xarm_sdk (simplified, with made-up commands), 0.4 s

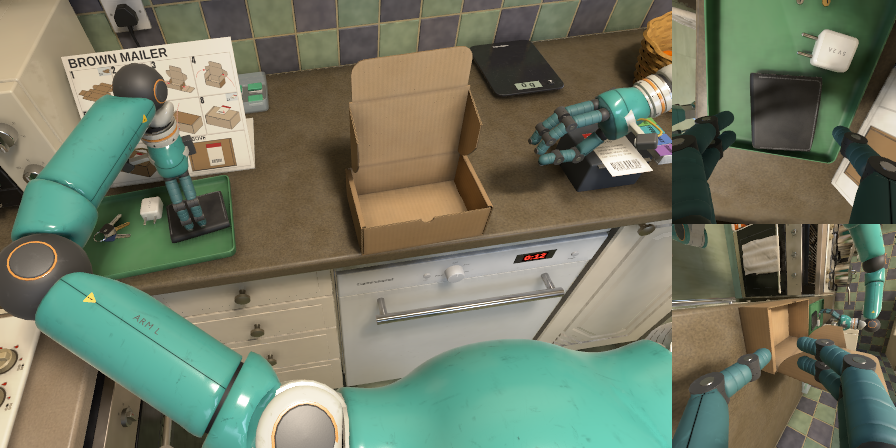R 447 -203 1105, -2 87 -50, -2 50 87, 27, tips 0 -22 145, 12 22 147, -12 22 147. L 538 407 1011, -1 0 -100, 98 21 -1, 104, tips 0 61 146, 12 -60 146, -12 -60 147. Base. Camera -45 184 1617, 62 -5 -79, -14 -99 -5
right.set_servo_cartesian([446.9, -203.0, 1105.0, 119.9, 0.3, -178.7])
right.set_gripper_position(181)
right.move_thumb(0.0, -22.4, 145.4)
right.move_index(11.5, 21.6, 146.9)
right.move_middle(-11.5, 21.7, 146.7)
left.set_servo_cartesian([538.1, 406.9, 1011.4, -179.5, -0.3, 102.0])
left.set_gripper_position(703)
left.move_thumb(0.0, 61.3, 145.5)
left.move_index(11.5, -60.2, 146.5)
left.move_middle(-11.5, -60.0, 146.7)
base.move(0.0, 0.0, 0.0)

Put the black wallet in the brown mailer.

right.set_gripper_position(184)
right.move_thumb(0.0, -22.6, 145.4)
right.move_index(11.5, 21.3, 146.4)
right.move_middle(-11.5, 21.7, 146.8)
left.set_servo_cartesian([539.9, 407.8, 973.5, -179.8, -0.5, 101.8])
left.set_gripper_position(707)
left.move_thumb(0.0, 61.5, 145.5)
left.move_index(11.5, -60.6, 146.4)
left.move_middle(-11.5, -60.4, 146.6)
base.move(-0.2, 0.0, 0.0)
